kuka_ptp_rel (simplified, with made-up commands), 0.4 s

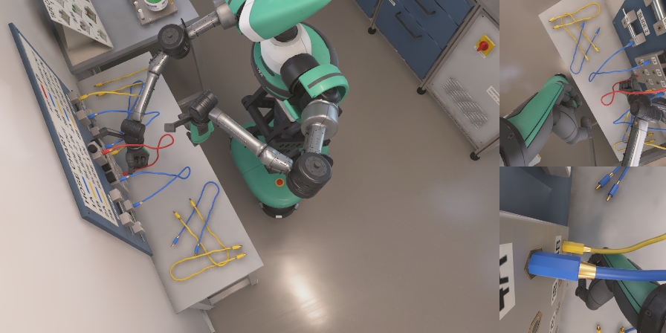R joints 86 10 -99 50 -94 55 -17, 677 9 856, 51 66 -56, -18 -55 -81, 0, tips 18 37 106, 19 53 107, 6 45 63, -10 43 56, -22 42 51. L joints 121 52 -93 118 -73 83 -15, 434 73 1128, 22 -75 -63, 0 -65 76, 14, tips 17 -26 106, 17 -67 107, 7 -43 75, -10 -41 66, -21 -39 59. Torso joints 267. Base. Camera 498 672 2209, -15 -33 -93, -88 48 -2

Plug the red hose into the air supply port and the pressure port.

R: PTP_REL {A1 0.14, A2 0.72, A3 -0.24, A4 1.51, A5 -0.37, A6 -0.05, A7 0.95}
R: GRIP(12.7)
R: SET_thumb({thumb_x -2.4, thumb_y -23.2, thumb_z 10.9})
R: SET_index({index_x -4.8, index_y 26.9, index_z 9.7})
R: SET_middle({middle_x 0.0, middle_y -0.6, middle_z 8.4})
R: SET_ring({ring_x 0.2, ring_y -3.5, ring_z 8.8})
R: SET_little({little_x 0.0, little_y -1.6, little_z 4.6})
L: PTP_REL {A1 -0.07, A2 -0.08, A3 -0.04, A4 -0.19, A5 -0.02, A6 -0.01, A7 -0.12}
L: GRIP(13.7)
SET_base({forward -0.4, left -0.1, turn_left -0.02})
